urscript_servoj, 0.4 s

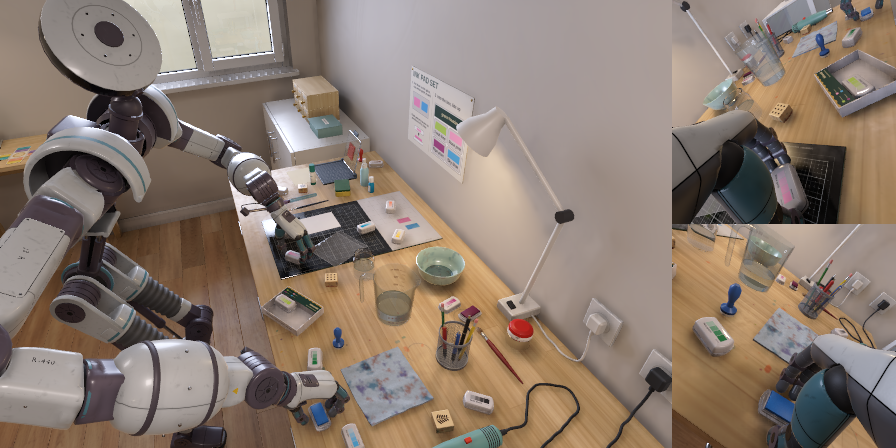R joints 66 95 -77 115 59 -19 23, 510 -521 25, 0 -1 -100, 96 28 0, 45, tips 21 25 153, 34 91 155, 9 91 154. L joints 53 49 -60 135 28 -69 36, 485 60 33, 0 0 -100, -79 61 0, 58, tips 21 -17 153, 33 -95 154, 9 -95 154. Torso joints 454. Base. Camera 527 -1075 935, 8 82 -57, 99 -13 -5
servoj([1.1454, 1.6613, -1.3471, 2.0125, 1.0334, -0.3358, 0.4010]) # right
rq_move(158) # right
set_thumb([0.021, 0.025, 0.153]) # right
set_index([0.034, 0.091, 0.155]) # right
set_middle([0.009, 0.091, 0.154]) # right
servoj([0.9335, 0.8607, -1.0431, 2.3515, 0.4854, -1.1993, 0.6217]) # left
rq_move(131) # left
set_thumb([0.021, -0.017, 0.153]) # left
set_index([0.033, -0.095, 0.154]) # left
set_middle([0.009, -0.095, 0.154]) # left
set_torso([0.454])
set_base([0.000, 0.000, 0.0000])

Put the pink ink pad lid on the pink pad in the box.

servoj([1.1440, 1.6592, -1.3472, 2.0093, 1.0391, -0.3353, 0.3958]) # right
rq_move(157) # right
set_thumb([0.022, 0.025, 0.153]) # right
set_index([0.034, 0.091, 0.154]) # right
set_middle([0.009, 0.090, 0.154]) # right
servoj([0.9932, 0.8341, -1.0353, 2.3918, 0.5363, -1.2805, 0.6365]) # left
rq_move(163) # left
set_thumb([0.022, -0.028, 0.152]) # left
set_index([0.033, -0.090, 0.154]) # left
set_middle([0.009, -0.089, 0.153]) # left
set_torso([0.455])
set_base([0.000, 0.000, 0.0001])
